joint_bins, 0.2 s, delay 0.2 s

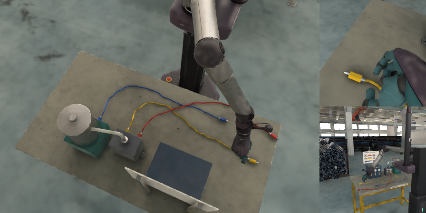R joints -24 86 33 75 47 -31 -27, 496 455 44, -9 40 -91, 99 0 -10, 16, tips 17 25 106, 17 68 107, 7 44 74, -10 40 66, -21 39 60. Torso joints 930. Base. Camera 904 217 1209, -37 -19 -91, -40 91 -3

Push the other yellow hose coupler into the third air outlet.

120 136 126 111 138 131 121 43 128 128 128 128 128 128 128 128 128 128 128 128 128 128 128 128 128 128 128
